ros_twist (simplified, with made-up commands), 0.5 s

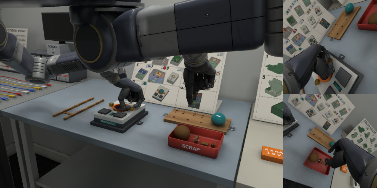R 369 -293 154, 0 0 -100, 100 0 0, 12, tips 15 28 124, 15 66 126, 6 44 74, -10 40 66, -21 39 59. L 427 -50 49, 0 1 -100, -88 47 0, 5, tips 19 -32 106, 18 -61 108, 6 -44 69, -10 -40 62, -21 -39 56. Base. Camera -270 -466 382, 83 45 -32, 48 -88 0

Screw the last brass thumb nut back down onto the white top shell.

right_twist: {linear: {x: 0.000, y: 0.000, z: 0.000}, angular: {x: 0.00, y: 0.00, z: 0.00}}
right_gripper: {position: 0.012}
right_thumb: {thumb_x: 0.000, thumb_y: 0.000, thumb_z: 0.000}
right_index: {index_x: 0.000, index_y: 0.000, index_z: 0.000}
right_middle: {middle_x: 0.000, middle_y: 0.000, middle_z: 0.000}
right_ring: {ring_x: 0.000, ring_y: 0.000, ring_z: 0.000}
right_little: {little_x: 0.000, little_y: 0.000, little_z: 0.000}
left_twist: {linear: {x: 0.001, y: -0.005, z: 0.000}, angular: {x: 0.00, y: 0.00, z: -1.78}}
left_gripper: {position: 0.000}
left_thumb: {thumb_x: -0.001, thumb_y: -0.004, thumb_z: -0.002}
left_index: {index_x: 0.000, index_y: 0.004, index_z: -0.002}
left_middle: {middle_x: 0.000, middle_y: 0.000, middle_z: -0.006}
left_ring: {ring_x: 0.000, ring_y: -0.002, ring_z: -0.007}
left_little: {little_x: -0.001, little_y: -0.004, little_z: -0.007}
cmd_vel: {linear: {x: 0.000, y: 0.000}, angular: {z: 0.000}}
